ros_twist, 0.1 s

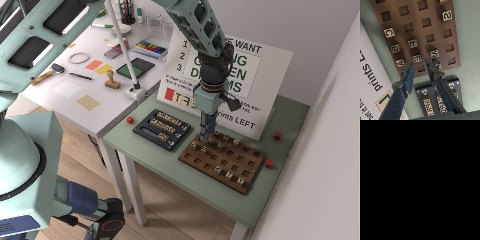R 511 155 66, 0 -1 -100, -71 -70 1, 28. Base. Camera 316 -364 673, 14 69 -71, 98 -21 -1

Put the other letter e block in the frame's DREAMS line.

twist: {linear: {x: 0.022, y: -0.006, z: -0.006}, angular: {x: 0.00, y: 0.00, z: 0.00}}
gripper: {position: 0.028}
cmd_vel: {linear: {x: 0.000, y: 0.000}, angular: {z: 0.00}}
